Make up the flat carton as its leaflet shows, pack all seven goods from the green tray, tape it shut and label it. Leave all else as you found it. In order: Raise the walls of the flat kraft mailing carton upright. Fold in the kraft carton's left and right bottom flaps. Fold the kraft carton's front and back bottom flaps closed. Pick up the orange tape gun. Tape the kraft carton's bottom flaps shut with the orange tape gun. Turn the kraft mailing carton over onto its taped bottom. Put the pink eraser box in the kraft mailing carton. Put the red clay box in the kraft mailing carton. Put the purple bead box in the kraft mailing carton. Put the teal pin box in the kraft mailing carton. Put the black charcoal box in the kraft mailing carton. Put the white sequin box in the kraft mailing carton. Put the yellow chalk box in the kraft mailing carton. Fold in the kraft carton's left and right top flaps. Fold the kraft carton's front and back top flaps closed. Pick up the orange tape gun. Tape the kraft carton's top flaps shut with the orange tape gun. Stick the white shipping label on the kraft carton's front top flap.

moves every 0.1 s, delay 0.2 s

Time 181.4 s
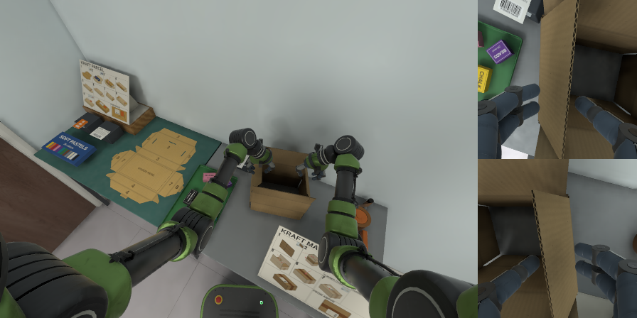C554 R572691369500599511599501488040t500471646i512528647m488528647e565649277 L523692377502599511599499488040t500529646i512472647m488472647e468640295

R479511495505503500500 L518511501504503497500
R481513498504501507500 L516513498501505493500
R484514499504500513500m500498500 L514515498498506487500
R487516499504500518500 L511516499497506483500
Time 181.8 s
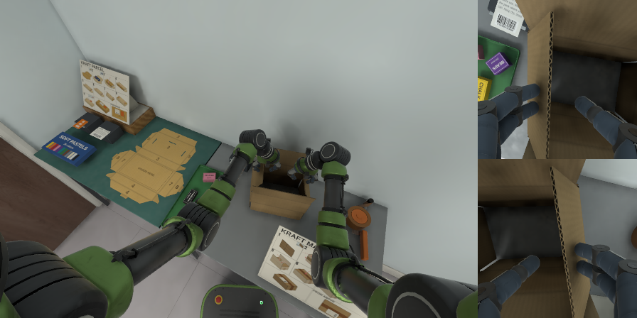C554 R566694367508599515598494484041t500471646i512528647m488529647e562651272 L529694380500599517599503485041t500529646i512472647m488471647e471638296

R490518498504501520500m500497500 L508518499496507482500m500502500
R491520497504502521500m500496500 L506520500497508481500
R494522496504501520500 L504522501497507481500m500503500
R495524495504500519500m500495500 L503524501497505482500
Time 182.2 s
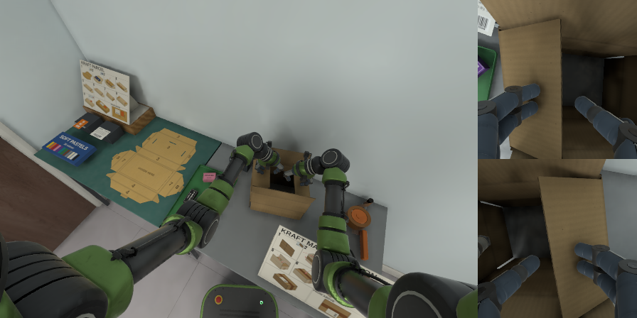C554 R561699368490598520598513483041t500471646i512528647m488530647e563652270 L534699380518598513596486478041t500529646i512472647m488471646e470637299

R496520496503499514500m500495500 L502519501497503486500
Rm500496500 Lm500500502
hold
Rm500500501 Lm500497502
